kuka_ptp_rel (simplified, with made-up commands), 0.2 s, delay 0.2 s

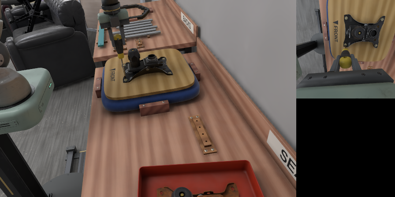R joints -41 18 -23 115 9 48 96, 450 159 262, 0 0 -100, 99 12 0, 31. Torso joints 556. Base. Camera 492 -770 624, 4 81 -58, 99 -13 -11

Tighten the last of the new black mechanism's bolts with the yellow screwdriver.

PTP_REL {A1 4.04, A2 -0.52, A3 4.87, A4 0.17, A5 -2.24, A6 -0.37, A7 -23.84}
GRIP(21.5)
